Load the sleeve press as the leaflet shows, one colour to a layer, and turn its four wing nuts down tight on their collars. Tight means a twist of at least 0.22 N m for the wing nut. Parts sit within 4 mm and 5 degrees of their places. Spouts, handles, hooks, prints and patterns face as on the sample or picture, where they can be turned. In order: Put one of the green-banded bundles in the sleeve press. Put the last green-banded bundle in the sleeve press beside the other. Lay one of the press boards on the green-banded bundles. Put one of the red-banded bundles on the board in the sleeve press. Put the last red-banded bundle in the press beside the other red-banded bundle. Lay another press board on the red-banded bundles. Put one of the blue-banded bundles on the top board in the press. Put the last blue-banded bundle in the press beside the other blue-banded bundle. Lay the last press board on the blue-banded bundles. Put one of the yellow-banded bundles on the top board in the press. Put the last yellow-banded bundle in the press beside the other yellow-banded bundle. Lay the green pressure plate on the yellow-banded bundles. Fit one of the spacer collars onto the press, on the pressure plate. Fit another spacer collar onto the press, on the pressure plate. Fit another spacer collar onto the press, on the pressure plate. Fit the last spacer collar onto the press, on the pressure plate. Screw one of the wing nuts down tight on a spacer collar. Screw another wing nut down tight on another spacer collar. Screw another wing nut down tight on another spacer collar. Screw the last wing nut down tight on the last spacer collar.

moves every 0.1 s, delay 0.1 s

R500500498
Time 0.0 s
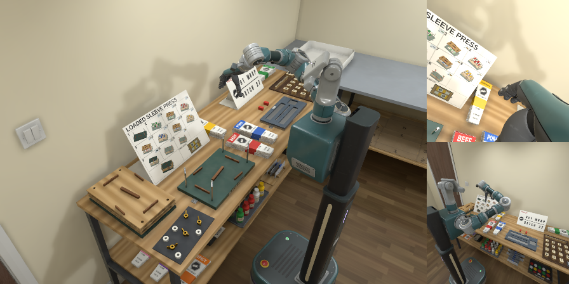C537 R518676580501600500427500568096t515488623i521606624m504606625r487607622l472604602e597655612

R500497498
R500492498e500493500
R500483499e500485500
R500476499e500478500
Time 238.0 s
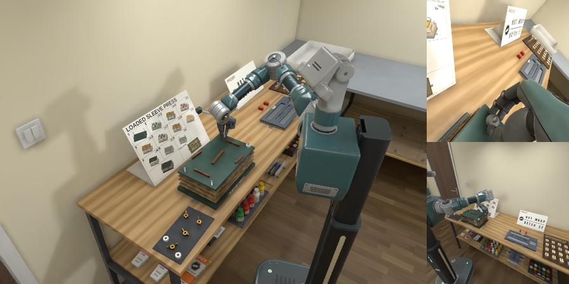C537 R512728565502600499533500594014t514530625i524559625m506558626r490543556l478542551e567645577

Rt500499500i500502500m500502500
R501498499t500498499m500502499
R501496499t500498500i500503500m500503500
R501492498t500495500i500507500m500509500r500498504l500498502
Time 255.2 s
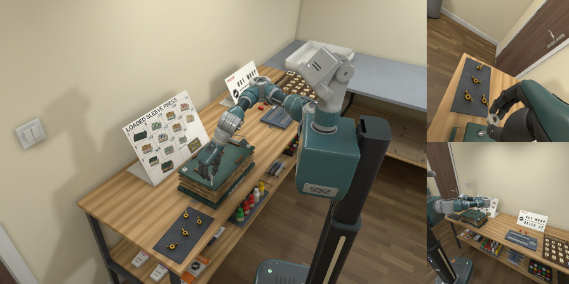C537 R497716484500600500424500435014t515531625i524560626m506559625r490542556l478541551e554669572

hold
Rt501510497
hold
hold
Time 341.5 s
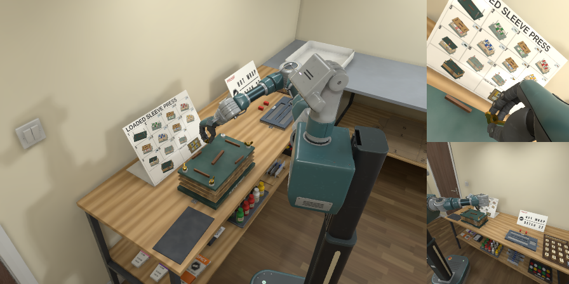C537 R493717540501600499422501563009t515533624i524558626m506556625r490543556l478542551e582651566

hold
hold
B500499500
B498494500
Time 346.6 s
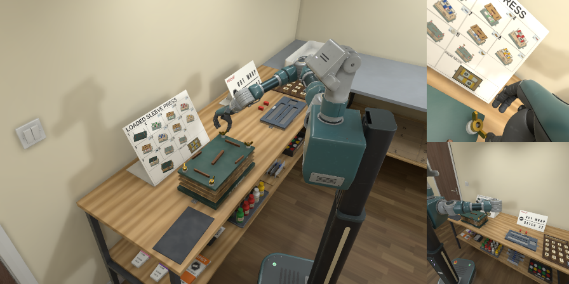C537 R512724571501600500421501561042t511517624i524574625m507574625r490540566l479540559e602654592

R484500481500499500500t503502501e475491499
R480500489t504504500
R478499500500499500500t504503500
R481499509
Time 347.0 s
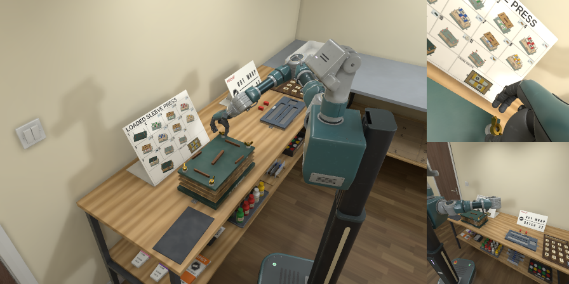C537 R505724564501600500420501560041t514518624i524574625m507574625r490540566l479540559e591651592

R488499517
R497499521
R506499521500499501500
R515500518t498504499
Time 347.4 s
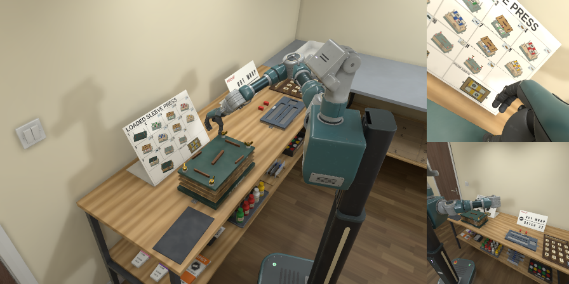C537 R501724571501600500420501560043t517516625i524574625m507574625r490540566l479540559e593652592

R522500509t496504499
R525500499t495503499
R522500488500499500500t494500500
R516500480
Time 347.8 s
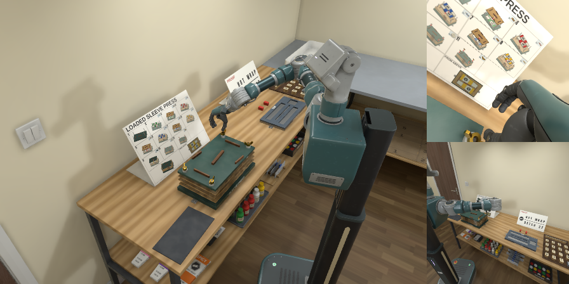C537 R508724574500600500419500559036t515523623i524574625m507574625r490540566l479540559e603654592

R505500475t498496501
R495500475501499500500t501496501
R484500480
R479500488500499500500t504497501
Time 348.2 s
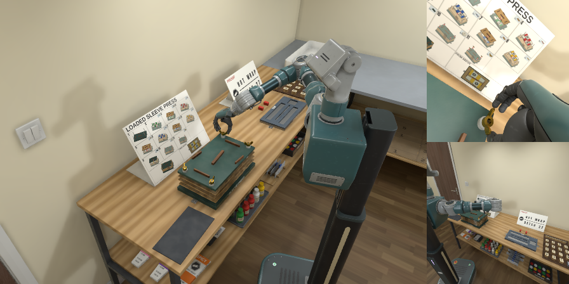C537 R510724566500600500419500558039t511520624i524574625m507574625r490540566l479540559e597653592

R478500500e480494498
R480499509t506500500e486495498
R487498518t505503500e499497500
R496499522500499500500
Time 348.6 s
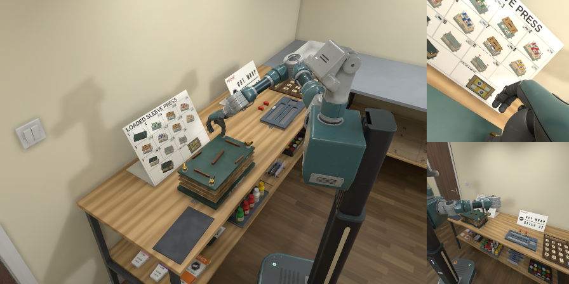C537 R501724566501600500418501557045t515514625i524574625m507574625r490540566l479540559e591651591

R507500522t501507499
R516500518t499507499
R523500508t497506499
R525500499t495504499
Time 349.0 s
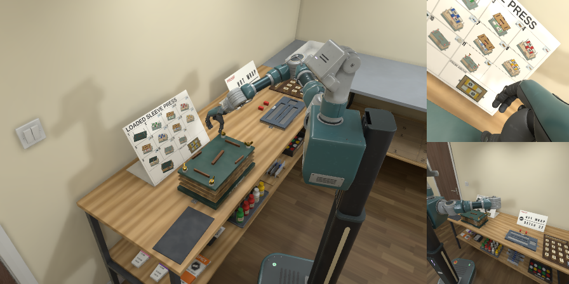C537 R504724574501600500418501557039t520520624i524574625m507574625r490540566l479540559e599653592

R522500488501499500500t494501500
R516501480t493497500
R505500474500499500500t496495501
R494500475t499494501
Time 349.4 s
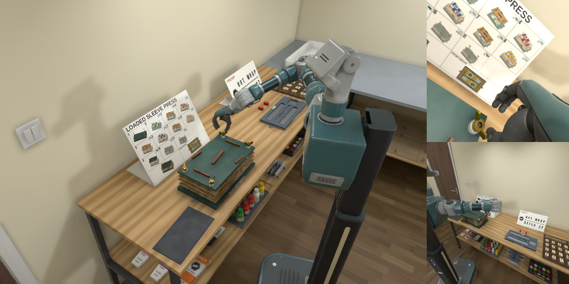C537 R511724570500600500417500556035t513524623i524574625m507574625r490540566l479540559e602654592

R485500481500499500500t501494501
R479500489t503495501
R478499500500499500500t504497501e479492498
R480499509t505500500e488494499
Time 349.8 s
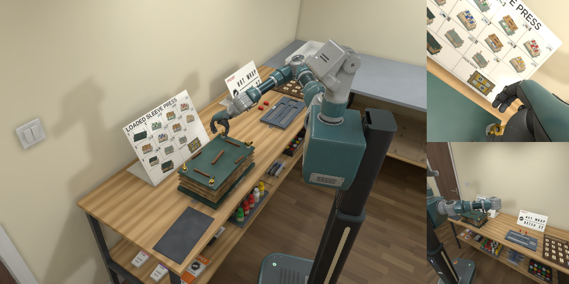C537 R505724564501600500417500555043t511516625i524574625m507574625r490540566l479540559e592652592

R488499518t505503500e500498500
R497499522t504506499
R508499522500499500500t502508499
R516500518t499508499
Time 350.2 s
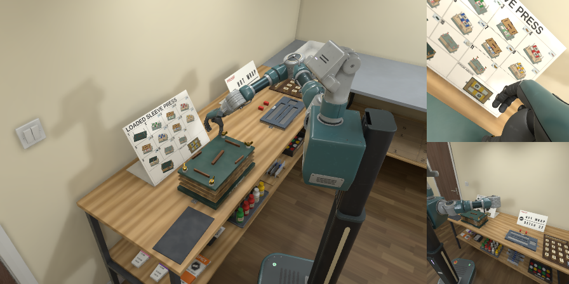C537 R500724571501600500416501555045t519515625i524574625m507574625r490540566l479540559e594652592

R523500509t496506500
R525500499t494504500
R522500488t493501500
R516501480500499500500t494497500
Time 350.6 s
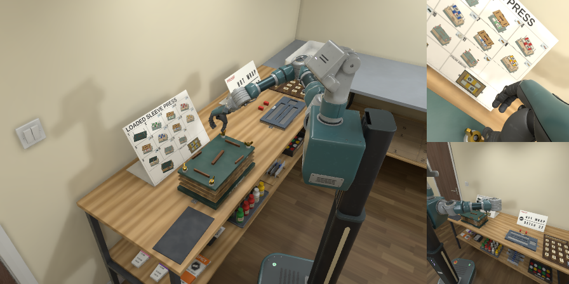C537 R508724574501600500416501554034t517525624i524574625m507574625r490540566l479540559e603654592

R505500476t497495500
R496500478500499500500t499494501
R490500483t501494501
R490500490500499500500t503495501
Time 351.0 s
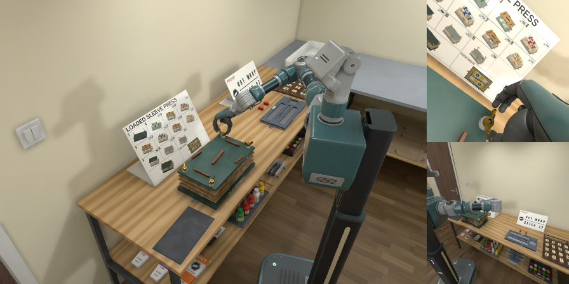C537 R510725566501600500415501553038t511522624i524574625m507574625r490540566l479540559e599654592

R493499495
Rt505498500
R500499498t505500500
Rt505501500
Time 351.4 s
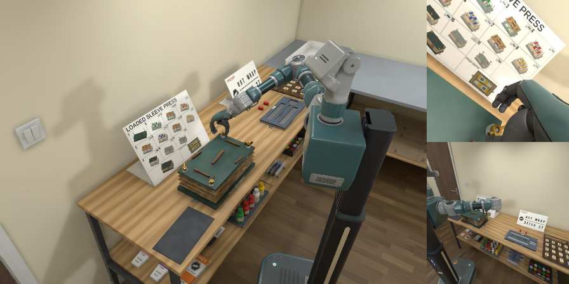C537 R507725564501600500415501552043t512516624i524574625m507574625r490540566l479540559e597653592

Rt505502500
Rt505503500
R501499499t502501500i500497500m500497500
R504499499500499500500t500501500i500491500m500492500
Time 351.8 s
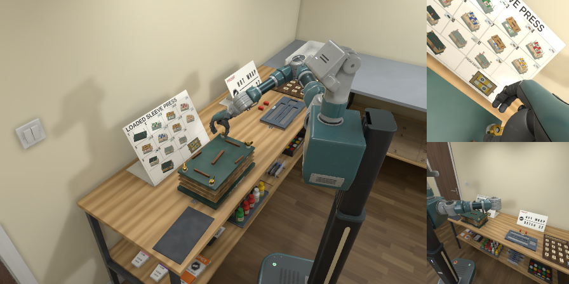C537 R507725564501600500415501552043t516516624i524574625m507574625r490540566l479540559e597653592

R507498500500498500500t500503500i500499500m500501500
R509498501501497500500t500515498i499496499m500496499r500500499l500500499
R508499502t502530492i499489497m499490496r500500497l500500497
R506500500500497500500t499500500i500498500m500498500r500500501l500500501
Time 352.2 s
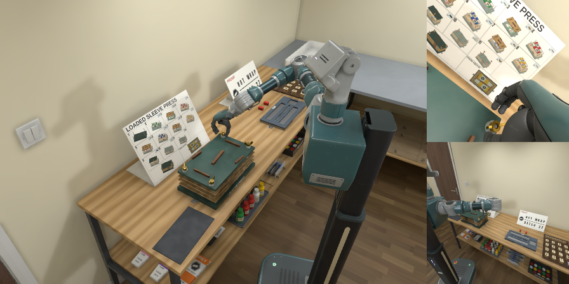C537 R510724565501600500413501550027t516526624i523568625m507569624r490540565l479540559e601654592

R503499499500500500500t499493502i501499501m500498502
R501499499500511500500i501500501r500500502
R501500498500524500500t500501500i500501500m500500501e477493499
R501500498500537500500t502520495i499492498m500492497r500500498l500500498
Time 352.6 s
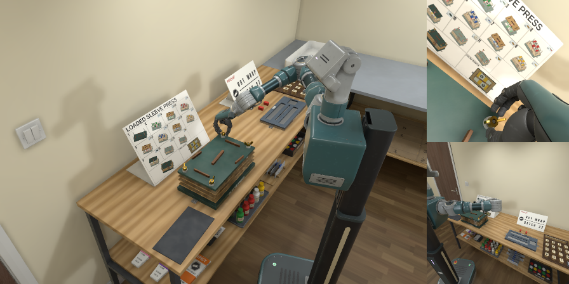C537 R511724565501600500418501557025t515525624i524564625m506565625r490540566l479539560e598653592

R500499499501545500500t500504500i500499501m500499500r500500499l500499500
R501500500501548500500t500502500i500499500m500496499
R500499501500549500500t501509497i499497499m499493497r500500498l501500498e452494489
R501499501500549499500t503519493i499493497m499489495r500500497
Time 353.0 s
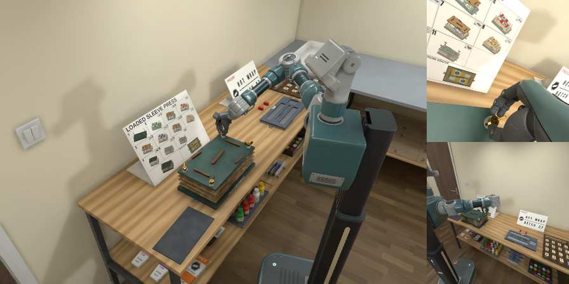C537 R511724565500600500466500594016t515532623i523562625m507564625r490540565l478539560e579651589

R501499500500549499500t502512496i499497498m499493497
R501499501501549500500t501512496i500497499m500494498r500500497l501501497
R502500501500549500500t500506499i500499501e472499488
R502500501500549499500t500504499i500500501r500500497l500500498e474491487
